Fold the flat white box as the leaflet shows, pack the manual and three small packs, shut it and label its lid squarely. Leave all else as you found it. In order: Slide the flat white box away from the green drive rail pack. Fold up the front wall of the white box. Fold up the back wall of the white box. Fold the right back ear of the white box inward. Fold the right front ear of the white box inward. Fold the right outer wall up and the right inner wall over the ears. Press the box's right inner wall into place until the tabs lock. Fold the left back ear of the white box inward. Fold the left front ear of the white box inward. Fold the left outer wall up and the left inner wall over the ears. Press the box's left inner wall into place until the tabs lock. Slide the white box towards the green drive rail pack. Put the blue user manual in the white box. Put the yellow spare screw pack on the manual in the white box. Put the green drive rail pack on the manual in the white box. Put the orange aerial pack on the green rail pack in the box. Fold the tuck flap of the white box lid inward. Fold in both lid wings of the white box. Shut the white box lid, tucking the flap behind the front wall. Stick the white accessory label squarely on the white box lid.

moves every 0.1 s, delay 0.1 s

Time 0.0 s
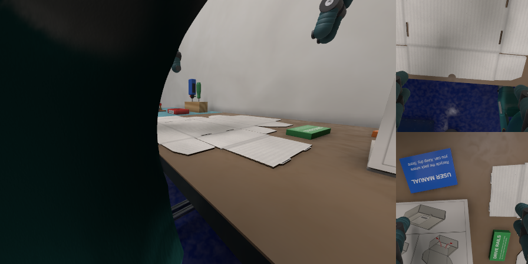C514 R548480281500600499440501580126t500425646i512574647m488574647e598433226 L478484336500600501560501420126t500575645i512426647m488426647e407447330 E553514

hold
R500498500 L500498500
R500493500e501504504 L500493500e503505506
R500486500e501503506 L500487500e504504510
R499481500e500496505 L500481500e505498509
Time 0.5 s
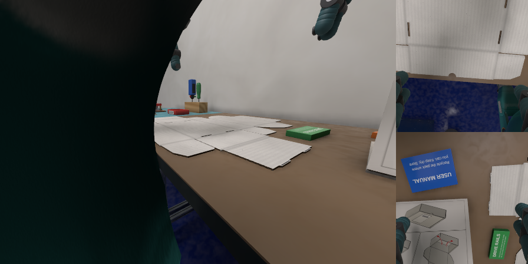C514 R548479281500600499440501580126t500425646i512574647m488574647e598435227 L478483335500600501560500420126t500575645i512426647m488426647e407449331 E553514

R499476500501500499500e498491503 L500477500501500500500e506495509
R500477499e498489503 L499477499e505492507
R500477500e498486501 L500477500e503487504
R500482500e498486500 L500482500500500500500e501486502
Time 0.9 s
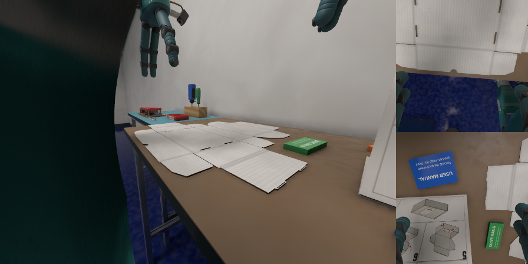C514 R548477280501600500440501580126t500425646i512574647m488574647e596440228 L477481335501600502560501420126t500575645i512426647m488426647e409455335 E553514

R500481500e497485500 L500481500e501485502
R499480500e497483499 L500480500e500483501
R499481500e497484498 L500481499500500499500e499482500
R500479499e496482497 L499479499e499480500
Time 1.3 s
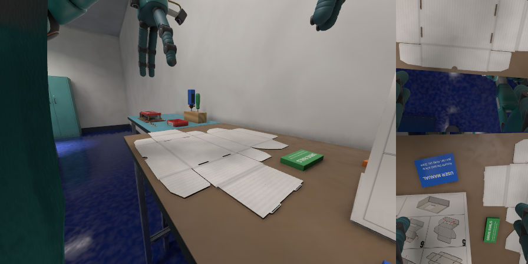C514 R546477279501600500440501580126t500425646i512574647m488574647e594442227 L476482334501600502560501420126t500575645i512426647m488426647e409457335 E553514

R500476499500500499500e495479496 L499476500e499477500
R500476500e494478496 L500476500e499475499
R500479500e494480495 L500479500e498475498
R500480500e494482494 L500480500e497475497
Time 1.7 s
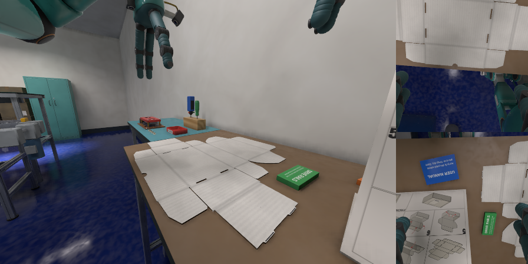C514 R545478278502600500440501580126t500425646i512574647m488574647e590445225 L475483333502600502560500420126t500575645i512426647m488426647e407459334 E553514

R500481500e493482494 L500481500e496475496
R500484500e492485494 L500484500e496476496
R500487500e491488493 L500486500e496474495
R501491501500500501500e490490491 L501490501500500501500e494470493
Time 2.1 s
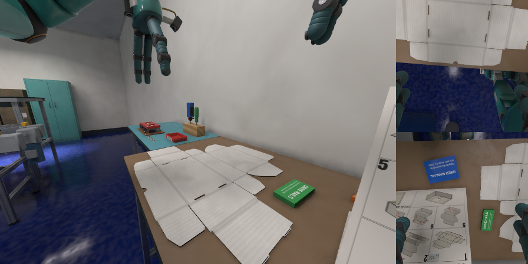C514 R544482277502600500440501580126t500425646i512574647m488574647e586449222 L474487332502600502560500420126t500575645i512426647m488426647e405460331 E553514

R502499502499500502500e494500496 L501497501
R502504501e499506500 L502501501499500501500
L501503501
hold
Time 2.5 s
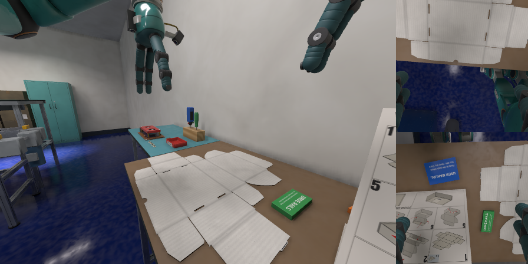C514 R544489277500600499440501580126t500425646i512574647m488574647e583455219 L474492332499600500560500420126t500575645i512426647m488426647e403457329 E553514

hold
hold
E463500
hold
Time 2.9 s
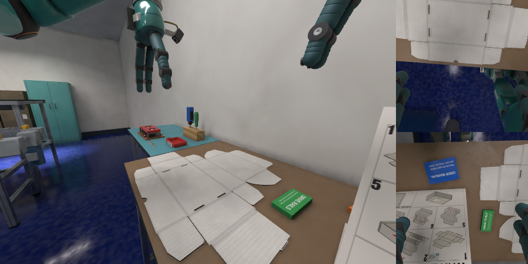C514 R544488278500600499439501580126t500425646i512574647m488574647e584454220 L473492332500600500561500421126t500575645i512426647m488426647e403457329 E553514

hold
hold
hold
hold
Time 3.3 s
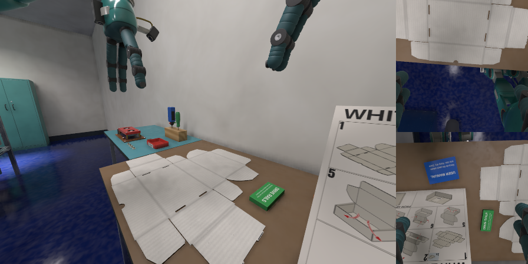C514 R538488283500600499430501572126t500425646i512574647m488574647e584454230 L461492328500600500570500429126t500575645i512426647m488426647e391457316 E546514

hold
B498503500
B496506500
L498500500 B494509500
B492512499
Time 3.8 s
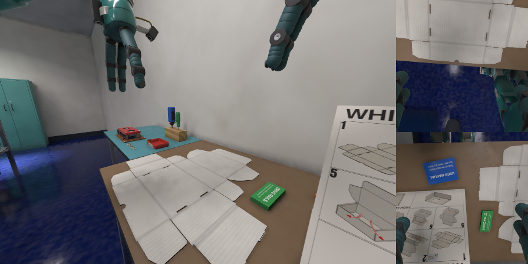C514 R538488283500600499430501572126t500425646i512574647m488574647e584454230 L461491328500600500570500429126t500575645i512426647m488426647e391458316 E546514

B490515499
B489518499
B487521499
B485523499
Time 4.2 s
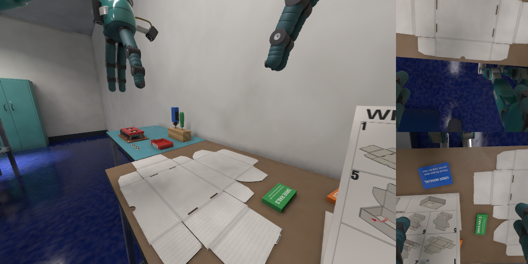C514 R538488283500600499430501572126t500425646i512574647m488574647e585454230 L461491328500600501570500429126t500575645i512426647m488426647e392458316 E546514

B483525499
B482528499
B481530499
B480532499
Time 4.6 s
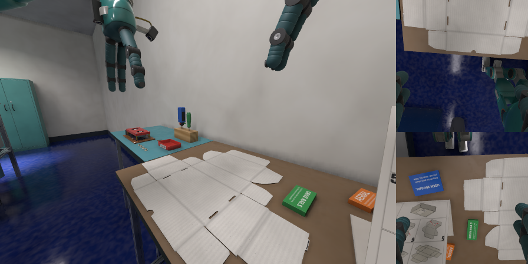C514 R538488283500600499430501572126t500425646i512574647m488574647e586454230 L461491328500600501570500429126t500575645i512426647m488426647e393458316 E546514

B479533498
B478535498
B476536498
B476537499
